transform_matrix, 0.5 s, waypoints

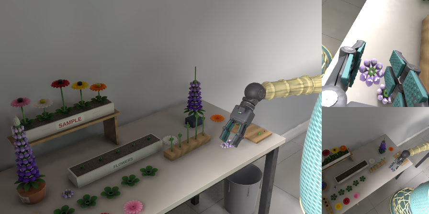R 502 120 72, -16 69 -71, 97 22 0, 44. Camera -431 1015 863, 77 -46 -45, -52 -85 -2
matrix: -0.158 0.974 -0.160 0.502 0.689 0.225 0.689 0.120 0.707 -0.001 -0.707 0.072; gripper: 0.044

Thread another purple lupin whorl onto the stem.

matrix: -0.166 0.972 -0.166 0.576 0.685 0.235 0.689 0.113 0.709 0.001 -0.705 0.162
